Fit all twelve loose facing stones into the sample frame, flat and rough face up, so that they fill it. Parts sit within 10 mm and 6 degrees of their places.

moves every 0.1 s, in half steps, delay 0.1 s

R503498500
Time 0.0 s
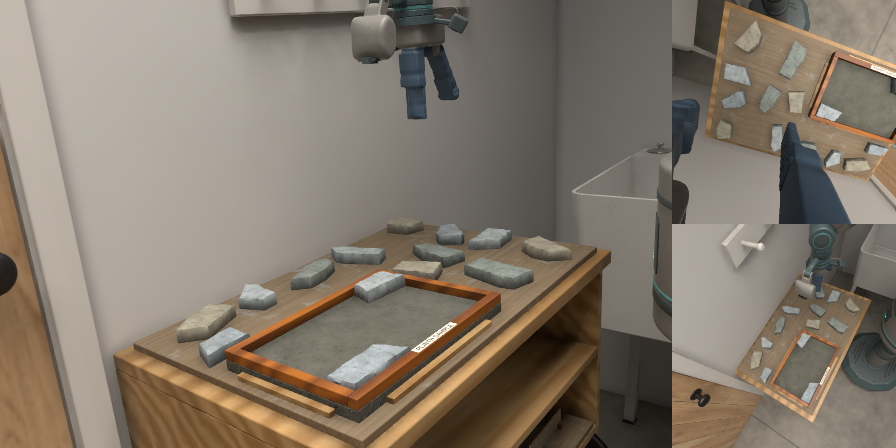C515 R532529506501600500437500422090e611415484

B499504500
B496513500
B492526500
B488539500
B485550500
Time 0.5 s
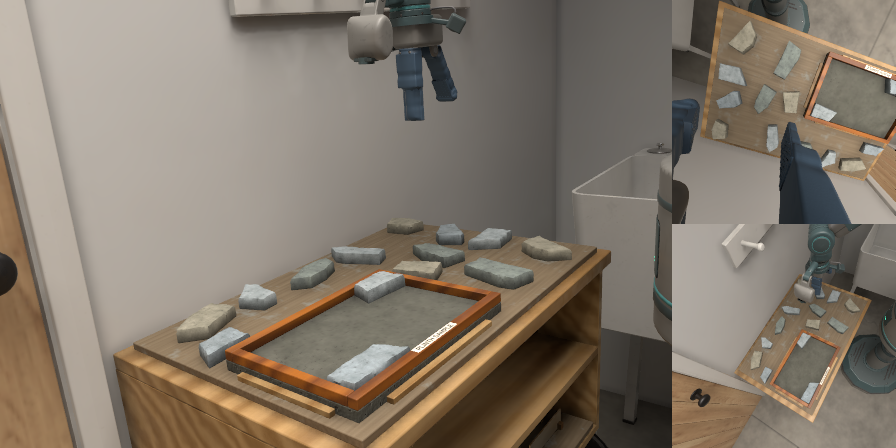C515 R529529498501600499437500422090e607415476

B483558499
B482563499
B481564500
B481563500
B483559500
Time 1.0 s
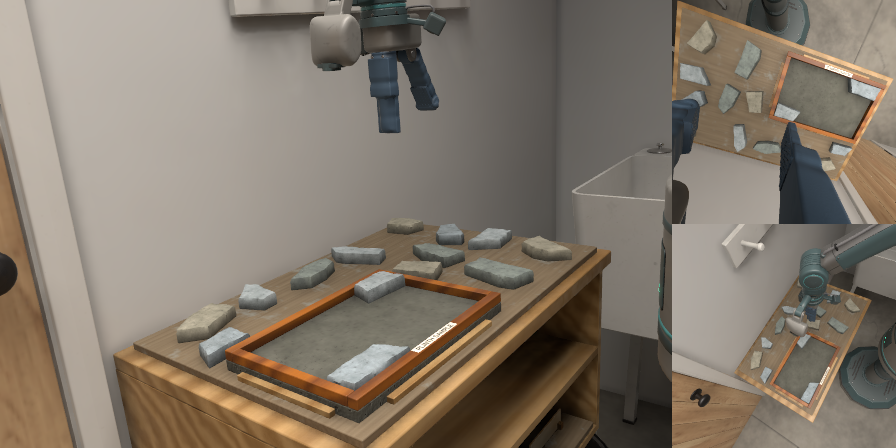C515 R516529467501600500437500422090e595415446

B485552500
B488541500
B491529500
B495515500
hold
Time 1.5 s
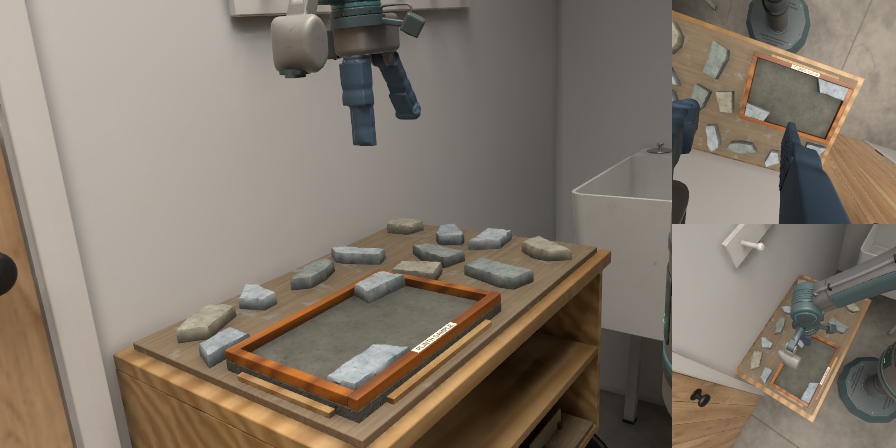C515 R509529449501600500437501423090e587415428

hold
hold
hold
hold
hold
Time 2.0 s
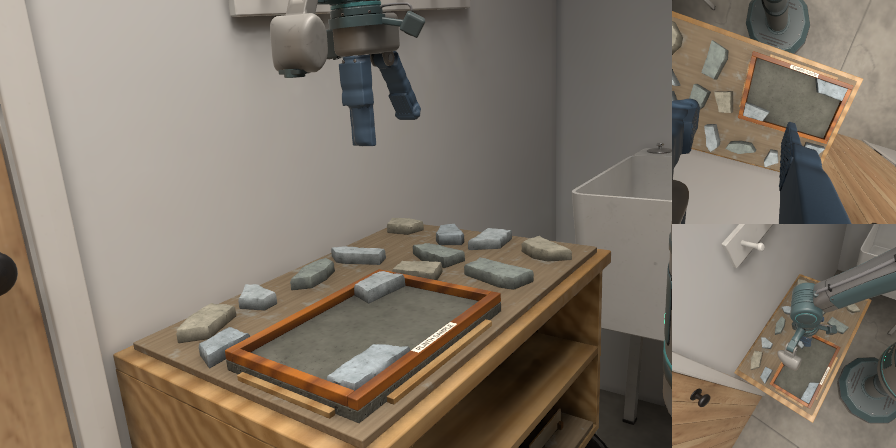C515 R509529449501600500437500423090e587415428

hold
hold
R503498500
Re491494502
Re487486503
R503498500e484480505
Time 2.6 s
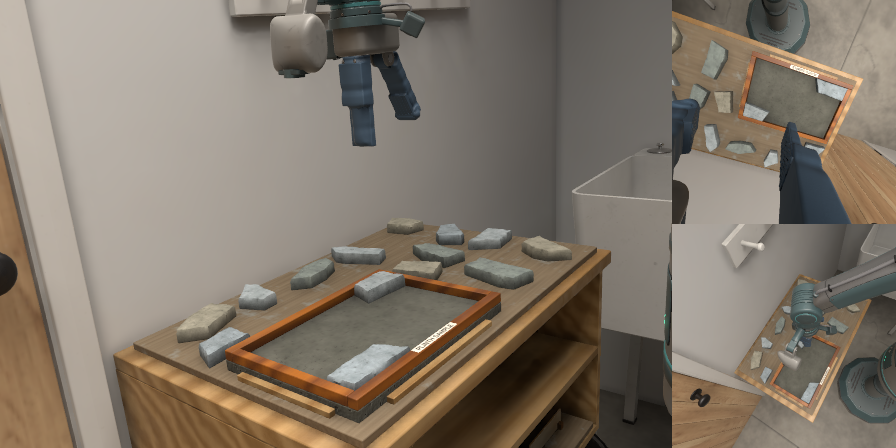C515 R509529449501600500437500423090e586414428

Re481480505
R503500500e479476506
Re477472506
Re475470507
Re474470509
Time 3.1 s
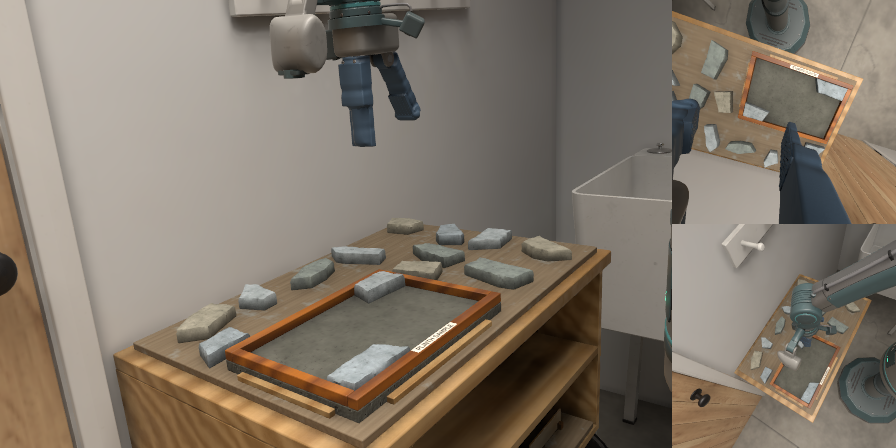C515 R509530449501600500437500423090e582407429

Re474472509
Re475474507
Re475476507
Re477478506
R503496500e479480506
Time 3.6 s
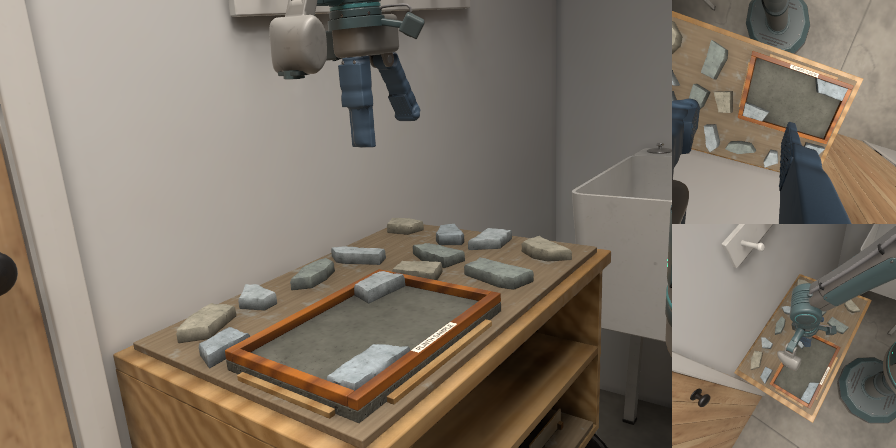C515 R509530449501600500437501423090e576400431

R503496500e484486505
Re488490504
hold
hold
hold
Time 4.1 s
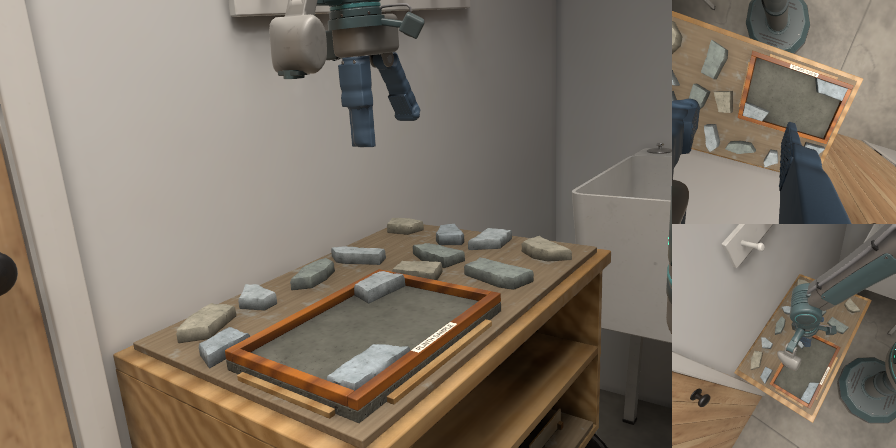C515 R509530449501600500437500423090e574398432

hold
hold
R504498502
R506506511500502503500
R507522525501506504500
R513542544501510507500
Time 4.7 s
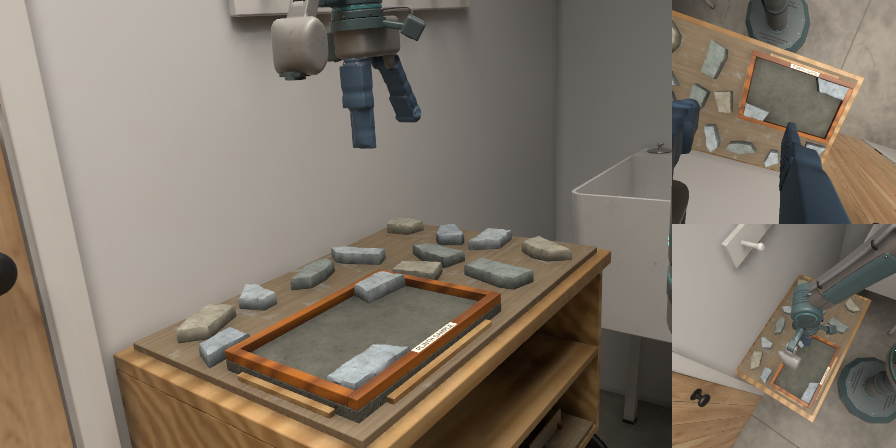C515 R509532452499600500435500424090e573398433

R519558560503512510500
R529572576505516514500
R542580587506520516500
R553588597508522517500
R568590603512524519500
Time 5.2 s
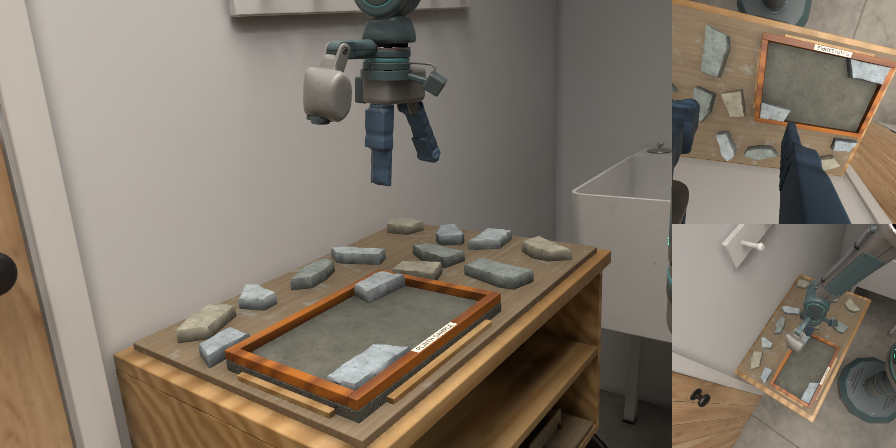C515 R517551471489599504425494434090e569405446

R584590605514526520500
R600584602516528518500
R613578596518530516500
R624570588521528516500
R630558578523528513500
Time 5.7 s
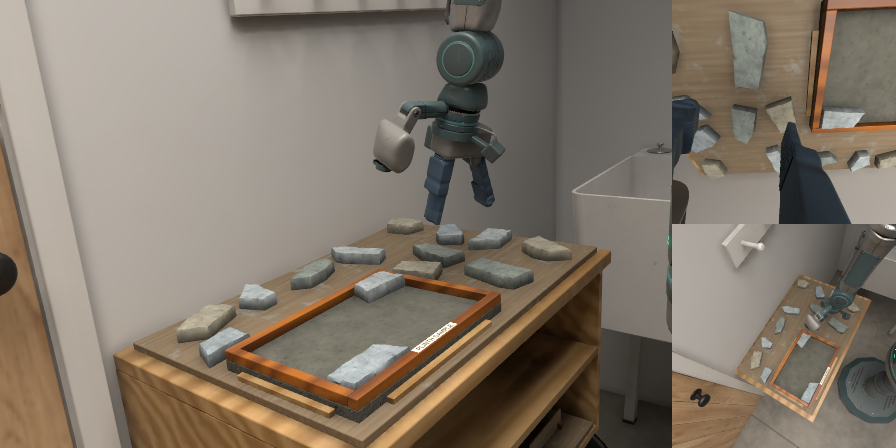C515 R541572495477595521413489452090e571417469

R628544562522526509500
R621532547522526505500
R611524535522524504500
R597516525520520503500
R581508516516516501500
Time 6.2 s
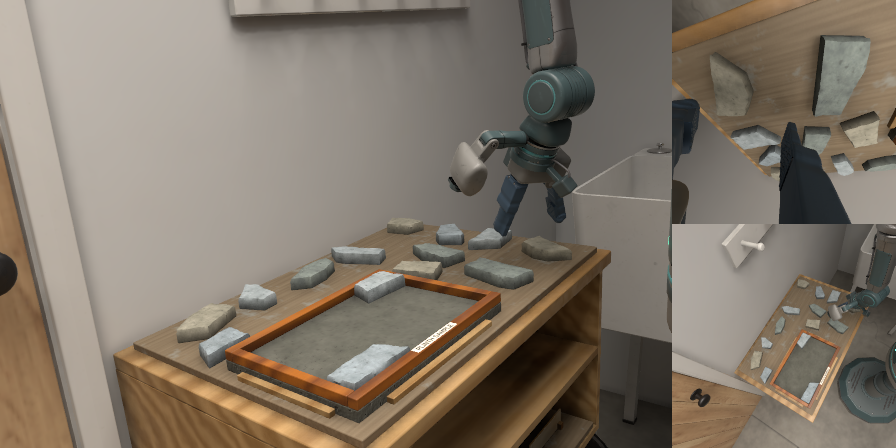C515 R570581507477588542405490469090e579429488

R561504510513512499500
R542502504509508498500
R522500501
hold
hold
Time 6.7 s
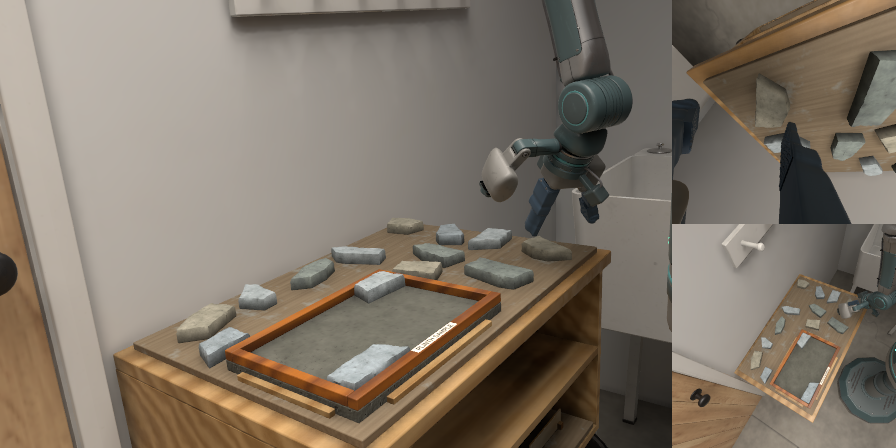C515 R579582509480585548404492474090e583433493

hold
hold
hold
R501494496
hold
hold
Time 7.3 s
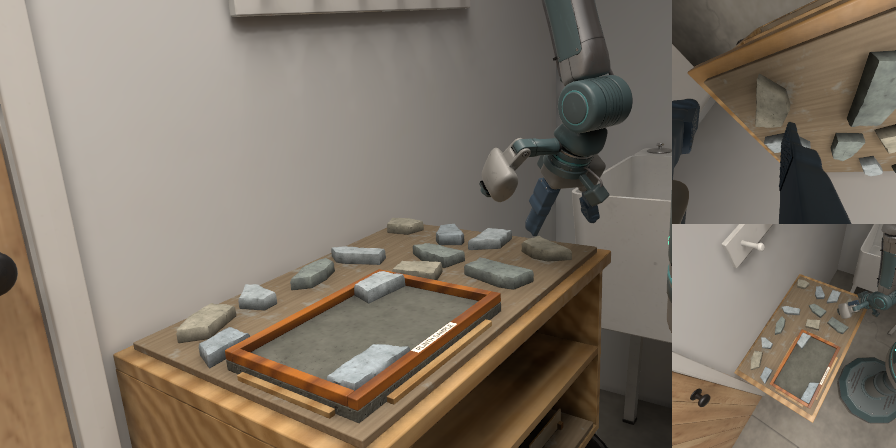C515 R579581509481585548404493474090e583433492

R501498496
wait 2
R498500500500500500469
R496502501
R493506505500502502500
R490510506
R490518510
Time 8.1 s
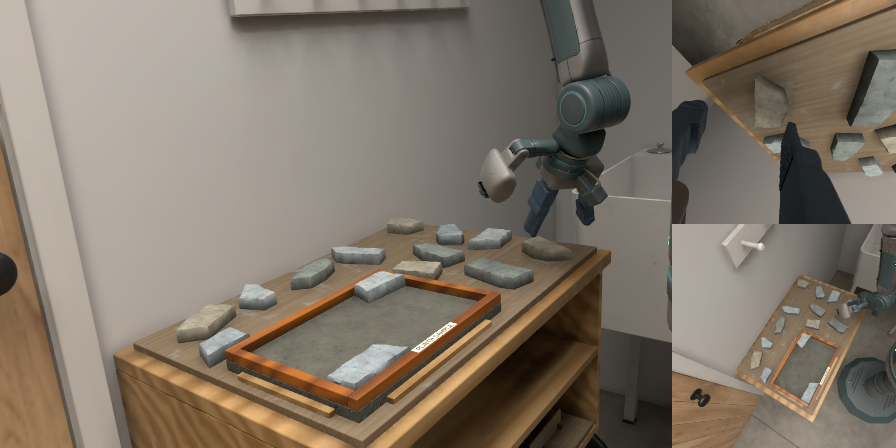C515 R578582509480585548404492475062e582434493

R491526515
R495526515
R497524514
R500516508
R501510504500500500460
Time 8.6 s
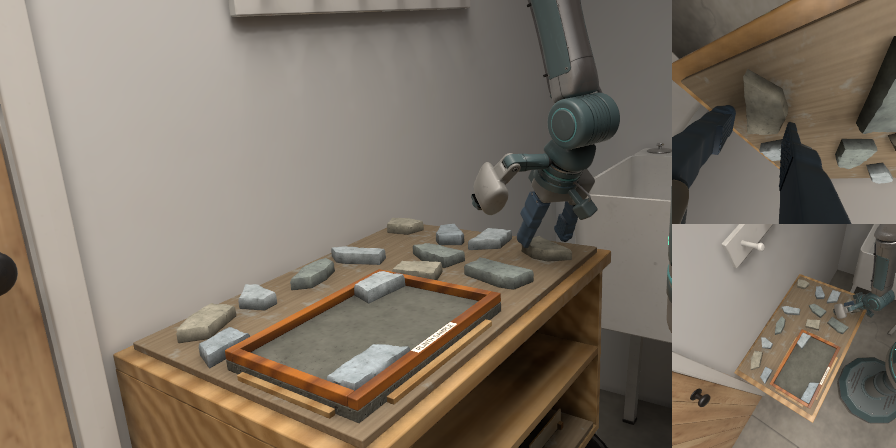C515 R576589513480585548404492475059e581441496

R502502500502500500460
R500498498502500500460
R500496498500500500460
R500494498500500500490
R500482498500500500490
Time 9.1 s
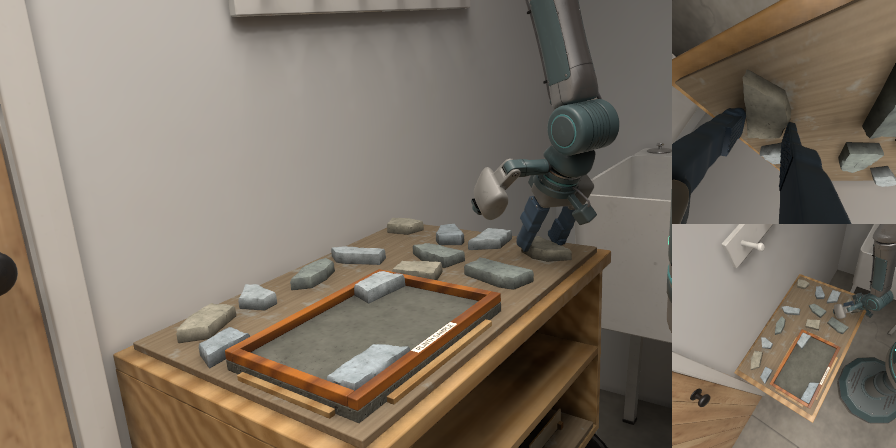C515 R577590514480585548404492475048e581441496

R501466496500500500490
R498450498500498500500
R497444493500496500500
R482446486500486498500
R463454472500472498500
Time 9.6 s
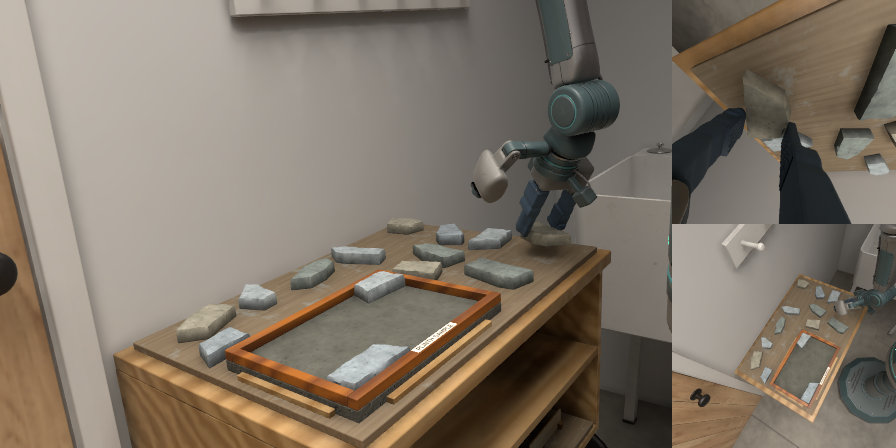C515 R576580513479585548404491473048e584430491

R434468451502448500500
R409484430500428500500
R392492417500414500500
R385496412499408502500
R384496408499404502500
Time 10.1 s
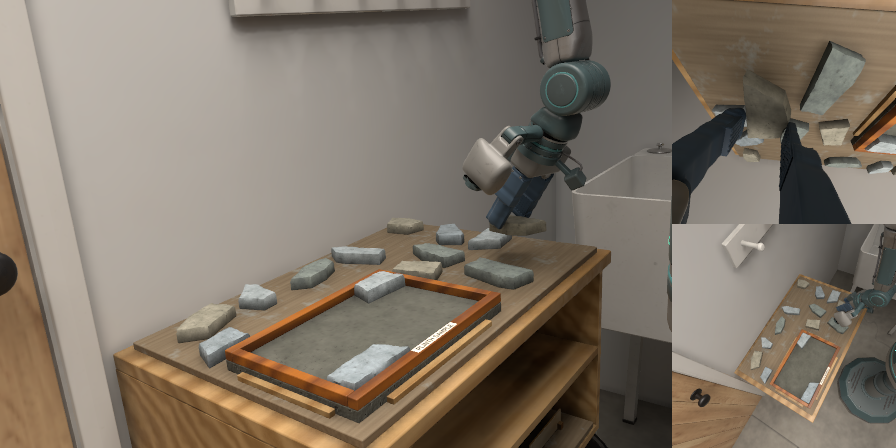C515 R556575499458585531432493427048e578425484

R385498406498404501500
R386498405498408501500
R387500405498410501500
R390502406500414500500
R391506407500420500500
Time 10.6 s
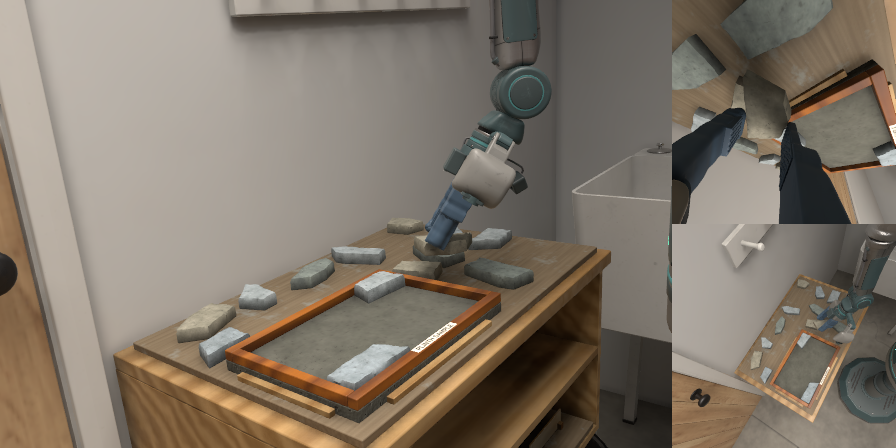C515 R527575476449585490506492401048e566426474

R393506409500424502500
R397506412500428502500
R411506423499436502500
R428506438500448500500
R456504461500466500500
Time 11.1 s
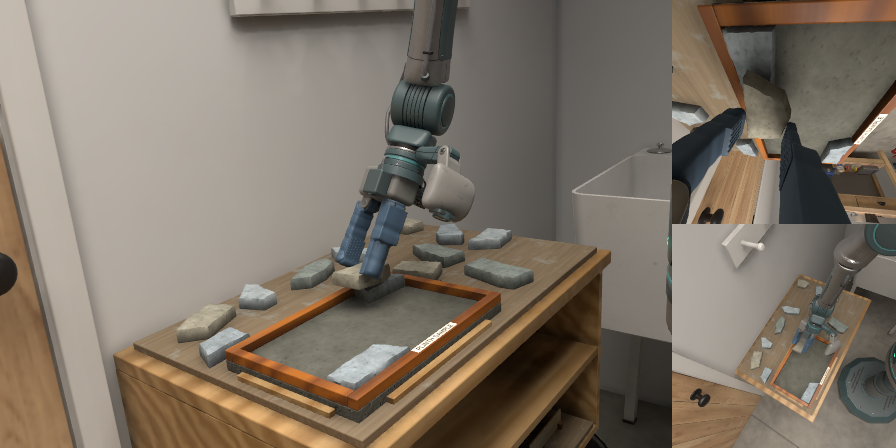C515 R501578455464585462563492423048e552434462

R478500480502482501500
R495498493500494503500
R500496497
hold
R501498499500498500500
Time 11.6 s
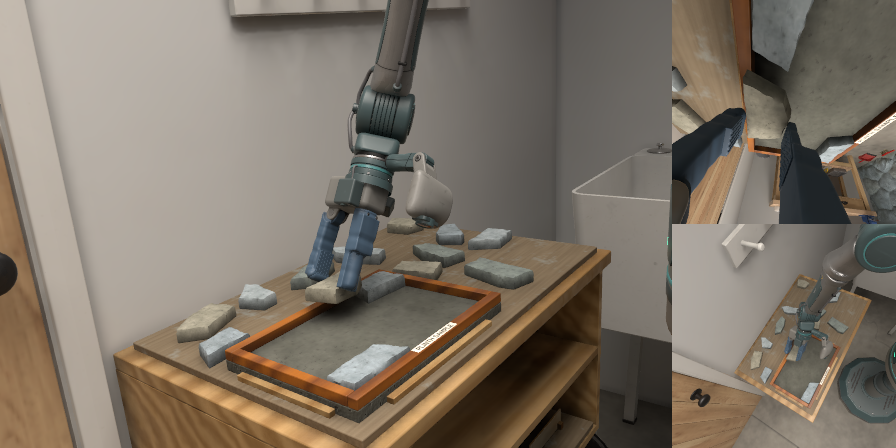C515 R497578451469585458572492431048e550436460

R503498500
hold
hold
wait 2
R504496501
hold
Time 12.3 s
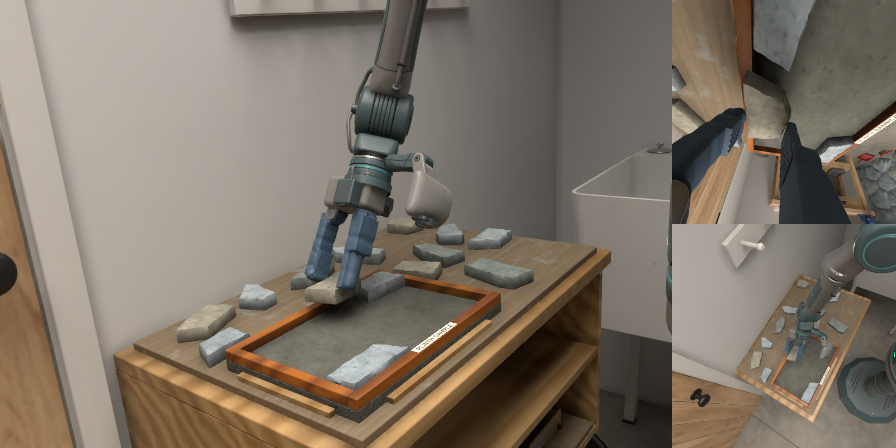C515 R496579451469585457572492431048e550436460

R504496501
hold
hold
R509500503501502501500
R513504504
R513508504
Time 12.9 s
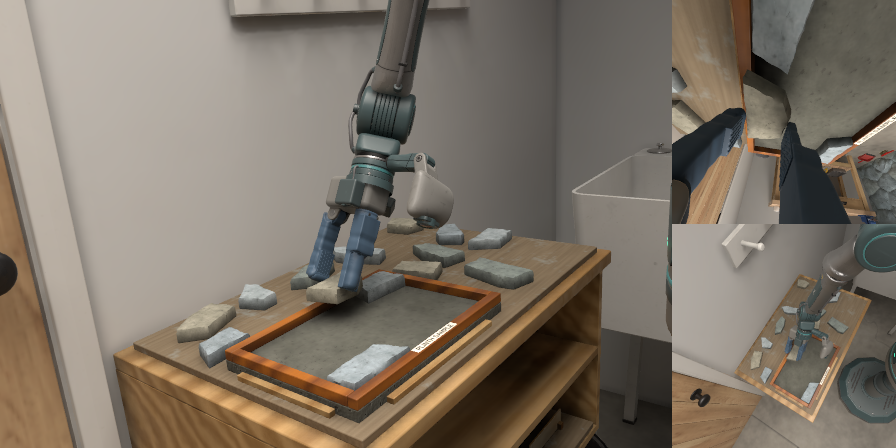C515 R498579451469585458572492431048e550436461

R507510501
R504514501503500500500
R503518500504500501500
R503520500507500507500
R503520500507500510500
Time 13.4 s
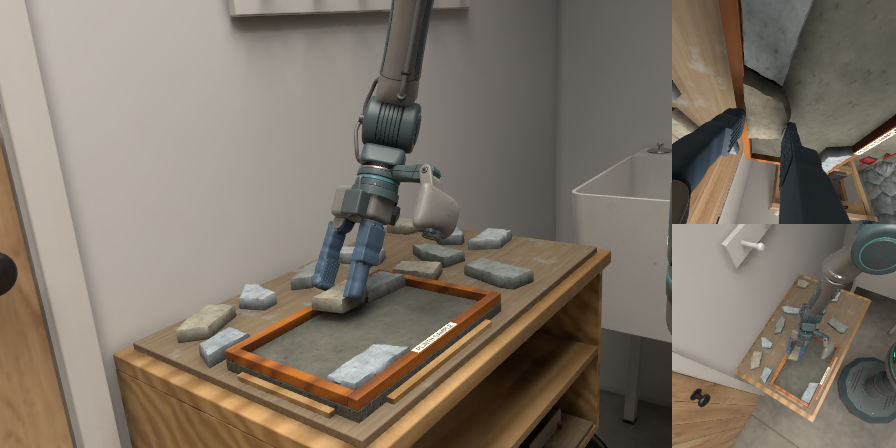C515 R498584452467586460572495431048e549439461

R504514504509500508500
R506506506506500506500
R506500506
R503498503501500501500
R503498503
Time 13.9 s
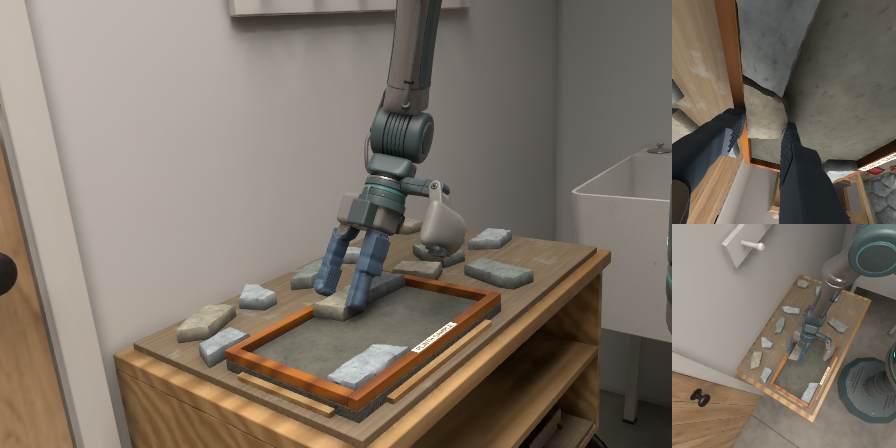C515 R499586452464586463572501431048e548440462

hold
hold
R503498500500500500510
R503498500500500500507
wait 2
R501490499
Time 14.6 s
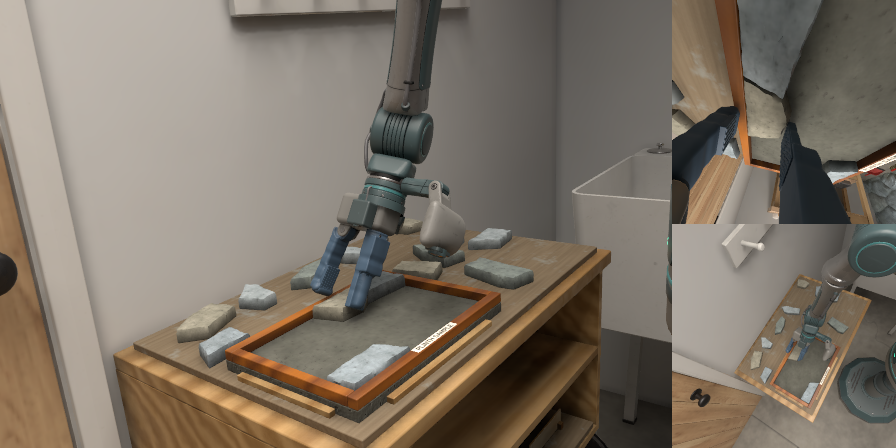C515 R499586453464586463572501431055e548441462

R501476499
R503462503500502500500
R504456507500504500500
R503460527499516501500
R506472555496530501500
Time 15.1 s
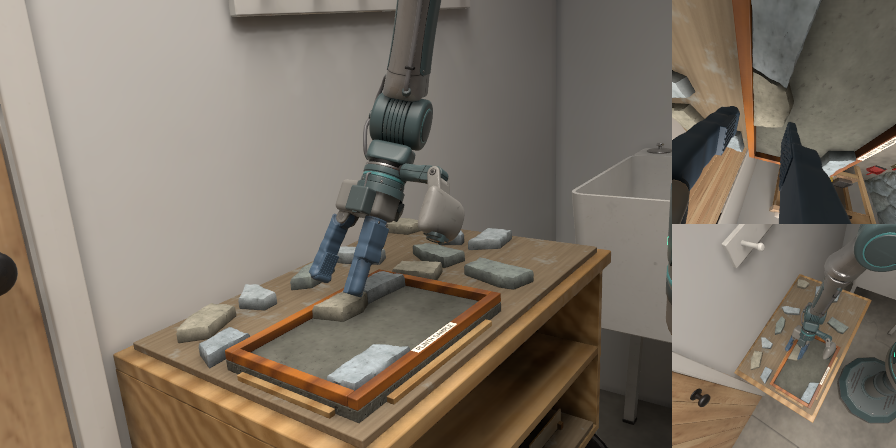C515 R499579454463586464571501429055e552434461

R507486593493548501500
R508494623493562502500
R509500641493574503500
R509504647494578503500
R510508650494578506500
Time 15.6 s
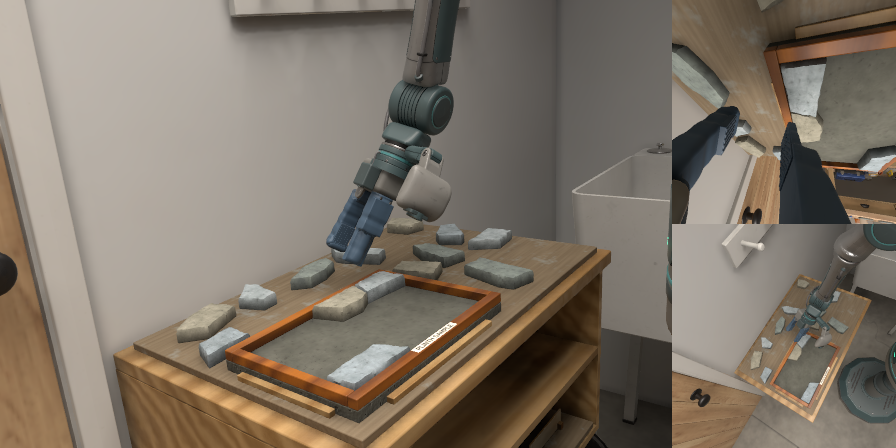C515 R500577481448584482528497404055e560434474

R509508651495578507500
R511508639496572506500
R509508618497562506500
R507506585499544504500
R504504547501526502500
